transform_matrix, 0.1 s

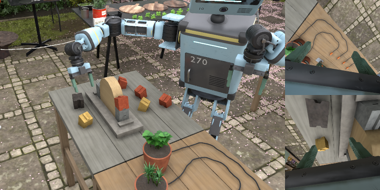R 466 -556 984, 15 35 -93, -91 41 1, 86. L 459 223 1219, 0 0 -100, 0 100 0, 110. Base. Camera 1465 262 1771, -76 -36 -55, -45 89 3
right matrix: -0.380 -0.913 0.149 0.466 -0.845 0.408 0.347 -0.556 -0.377 0.006 -0.926 0.984; gripper: 0.086
left matrix: -1.000 -0.001 0.001 0.459 -0.001 1.000 -0.001 0.223 -0.001 -0.001 -1.000 1.219; gripper: 0.110
base: 0.000 0.000 0.000

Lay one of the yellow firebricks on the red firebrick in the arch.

right matrix: -0.325 -0.936 0.133 0.508 -0.856 0.351 0.379 -0.540 -0.401 0.009 -0.916 0.966
left matrix: -1.000 -0.001 0.000 0.458 -0.001 1.000 -0.002 0.224 0.000 -0.002 -1.000 1.219
